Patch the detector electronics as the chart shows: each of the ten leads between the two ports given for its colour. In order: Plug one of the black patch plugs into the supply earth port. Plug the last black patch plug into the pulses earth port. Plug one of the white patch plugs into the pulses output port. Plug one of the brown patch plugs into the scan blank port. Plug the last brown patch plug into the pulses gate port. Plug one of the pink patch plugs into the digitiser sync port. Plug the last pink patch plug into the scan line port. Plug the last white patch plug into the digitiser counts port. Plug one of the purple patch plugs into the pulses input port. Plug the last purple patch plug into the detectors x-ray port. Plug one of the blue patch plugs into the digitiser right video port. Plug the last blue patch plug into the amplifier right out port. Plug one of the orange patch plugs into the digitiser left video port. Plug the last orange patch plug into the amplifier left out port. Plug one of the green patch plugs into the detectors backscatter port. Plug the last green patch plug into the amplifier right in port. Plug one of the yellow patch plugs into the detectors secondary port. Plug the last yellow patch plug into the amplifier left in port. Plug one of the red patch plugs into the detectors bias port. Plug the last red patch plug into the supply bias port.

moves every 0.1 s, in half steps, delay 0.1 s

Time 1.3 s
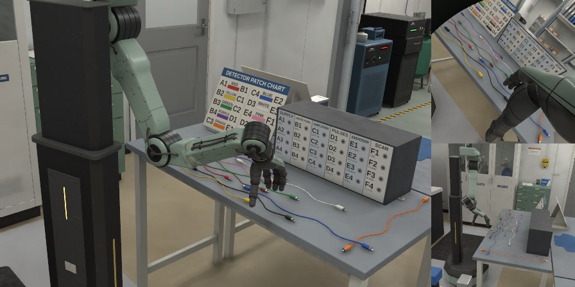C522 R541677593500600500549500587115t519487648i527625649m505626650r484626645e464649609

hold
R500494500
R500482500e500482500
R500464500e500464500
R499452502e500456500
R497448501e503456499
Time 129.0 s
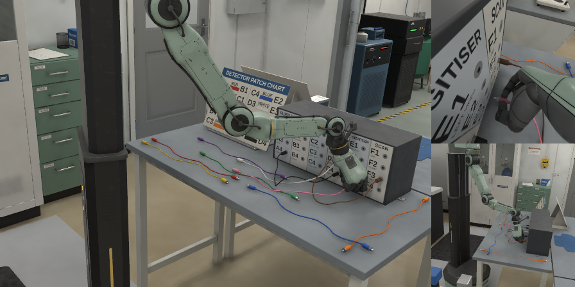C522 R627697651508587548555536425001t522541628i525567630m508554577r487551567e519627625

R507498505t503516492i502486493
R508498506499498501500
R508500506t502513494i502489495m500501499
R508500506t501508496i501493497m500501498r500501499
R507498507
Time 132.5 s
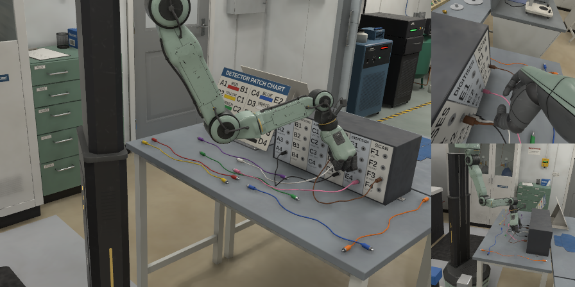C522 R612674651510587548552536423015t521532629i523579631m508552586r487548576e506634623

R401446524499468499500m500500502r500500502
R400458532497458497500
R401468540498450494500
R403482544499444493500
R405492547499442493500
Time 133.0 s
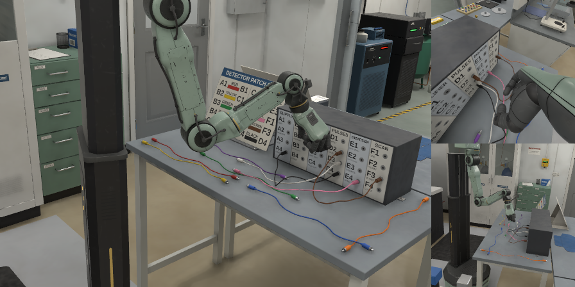C522 R585660657499588547575532442013t522534628i523580631m508553589r487548580e488640620

R411502547498440491500
R413514550499436490500
R416524550501436489500
R421532546502436487500
R424544544505436488500
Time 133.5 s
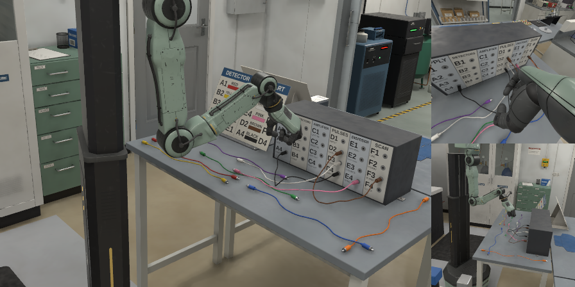C522 R560662670483591539597522493013t522534628i523580631m508553589r487548580e470643614

R427554541506438486500
R431564540509440486500
R436574536511440488500
R446584529511446488500
R457586524510456491500
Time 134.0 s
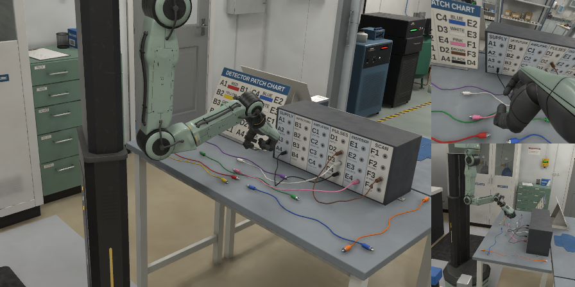C522 R540677681474592530586508550013t522534628i523580631m508553589r487548580e456643607

R471576515509470495500
R484558509507482496500
R493532504
hold
R499502499500500500500
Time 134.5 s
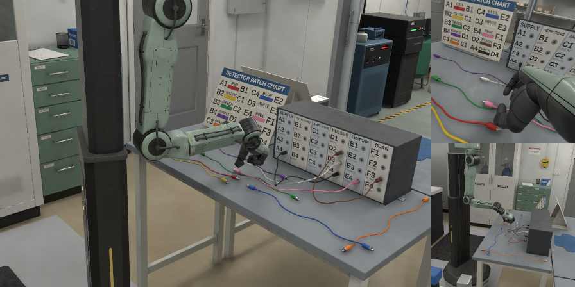C522 R533695685471591529571500571013t522534628i523580631m508553589r487548580e454642606

hold
R499502501
R491508508500498500500
R482518516500496500500
R476528521500494500500
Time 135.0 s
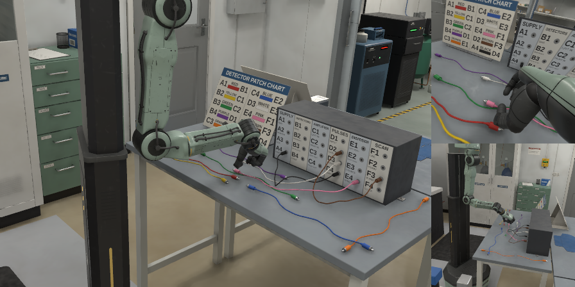C522 R532696686471591528570500572013t522534628i523580631m508553589r487548580e454642606

R476534524500494500500
R481536517500496500500
R490534509
R496528504
R499518501
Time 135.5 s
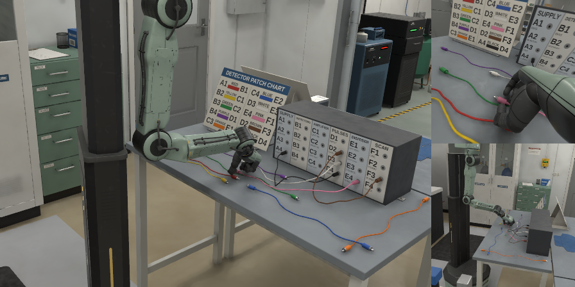C522 R527706691470591527567500574013t522534628i523580631m508553589r487548580e455642605

R500510500
R500506500500498500500
Rt497500501
Ri500498500
Rt498504500i501495500
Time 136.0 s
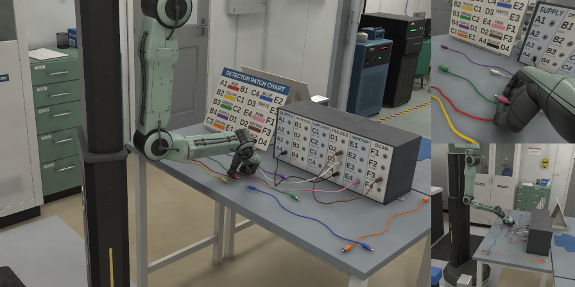C522 R527707691469591526567501574013t524534629i523580631m508553589r487548580e455642606

Rt498505500i501495500
Ri501495500
Ri501495500
Ri500495500
Rt497503499i500495500
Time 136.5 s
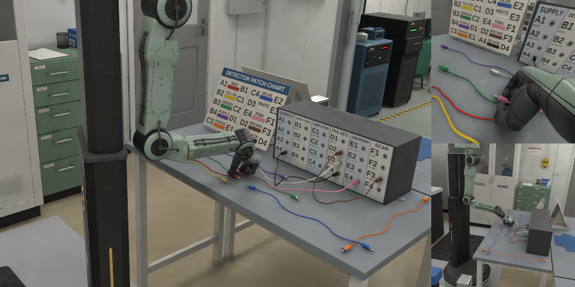C522 R526707691469591526567501574006t524537629i524572631m508553589r487548580e455642606

Rt498503499i500495500
Rt498503500i500497500
Rt498504500i500500499
Rt499502499i501497498
Rt499505497i501494497m500500498r500501497
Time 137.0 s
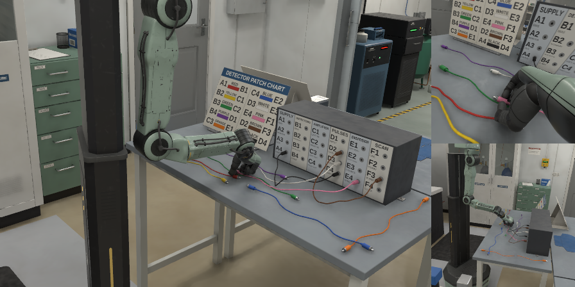C522 R527707691470591527567501574002t523540629i524569631m508553589r487548580e455642606

Rt500507496i502490496m500500496r500500496
Rt500508496
Rm500500496r500500497
Ri501492496m500500496r500500497
Rm500500496r500500497
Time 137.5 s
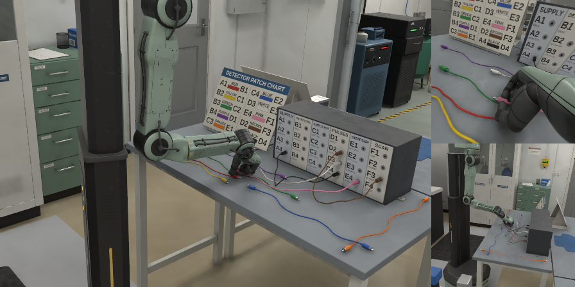C522 R527707691470591527567500574001t523540628i525566630m508553584r487549575e455642606

Rm500500496r500501497
Rm500500496r500501497
hold
R499500499m500500497r500501497
R500492497
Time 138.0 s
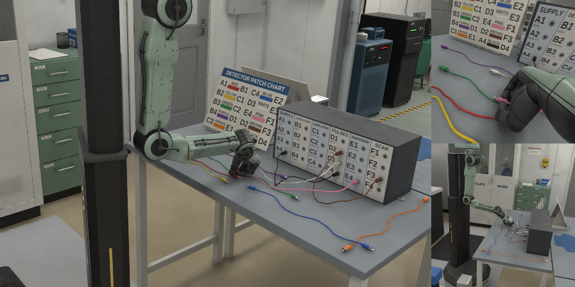C522 R527707691470591527567500574001t523540628i525566630m508553578r487550571e455642606

R501480499t500509497m500501498r500501498
R503464497t500507498i501493497r500501498
R503454497t500505498i501495498m500501499
R503452497t501504498i501496498r500501500
R502456496m500500501
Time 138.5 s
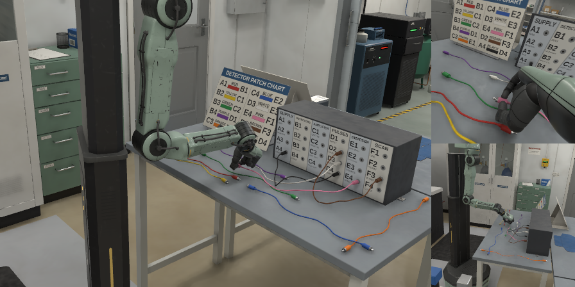C522 R527698690470591527567500575001t522540629i525566631m508554576r486551567e454642605

R500472497r500500501
Rt500504499
R501500501
Rr500500501
Rm500500501
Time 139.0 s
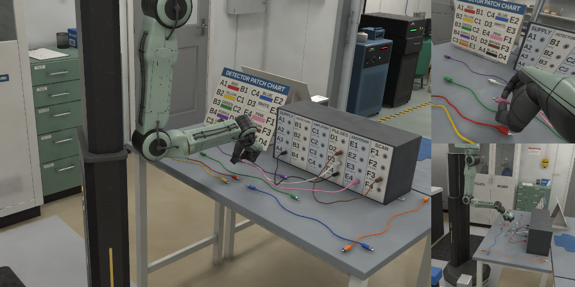C522 R527694690470591527567500575001t522540629i525566631m508554577r487551568e454642605

hold
R501486499500502500500
R504464499500504500500
R520444498500512500500
R546428494500522500500
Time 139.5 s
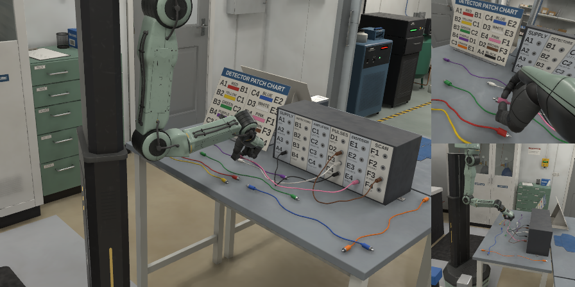C522 R528688690470591528569500573001t522540629i525566631m508554578r487551569e454642605

R570424491500530500500t501505498i501495498
R587434487500536500500t501506497i501494497m500500499r500500499
R597448480500536500500t501507497
R602456476497536500500t501508497i501493496m500500498
R602462471497536500500i501492496r500500499
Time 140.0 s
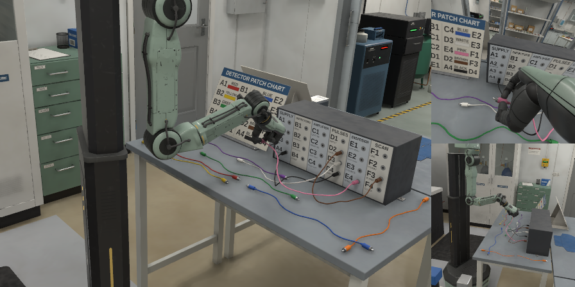C522 R551670686480591536588500548001t522540629i525566631m508554577r487551568e462643610

R603466465499536499500t501509496
R604470461499538499500
R603472459499538499500i502492495
R602476455499538499500
R601480451497538497500
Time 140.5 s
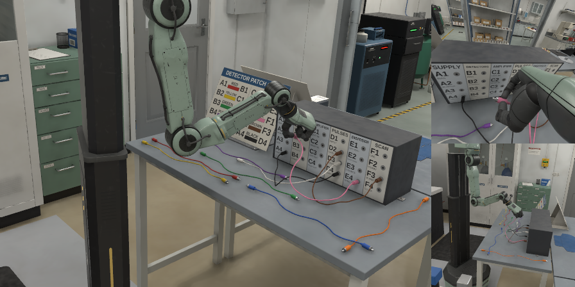C522 R583661675495591540599501511001t522540629i525566631m508554576r487551567e481642617

R598482448496540498500
R595484445497540500500
R594486440499540499500
R591490437499540499500
R590494433497542500500
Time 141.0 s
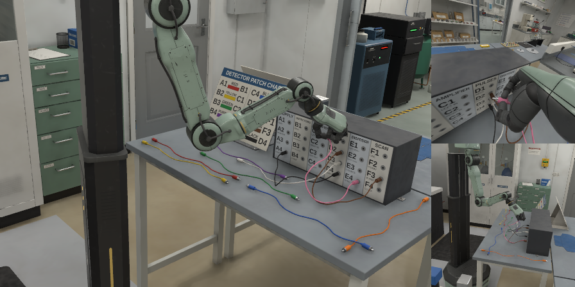C522 R608657661508592539597501477001t522540629i525566631m508554576r487551567e494638620

R588498430496544498500
R584502428496544498500
R579508427497546500500
R573516432499548499500
R564528446499544499500
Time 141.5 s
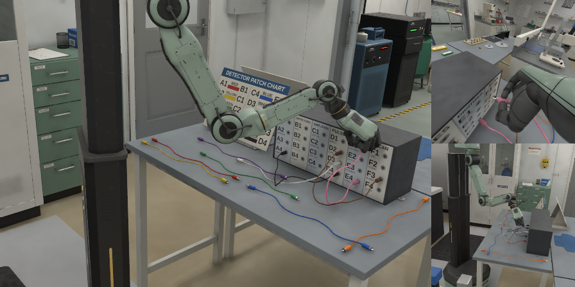C522 R632657641523592531579501439001t522540629i525566631m508554576r487551567e510632621

R551532468496534498500
R533528492496522498500
R517520507497510500500
R507510507
Rt502507497i501493496
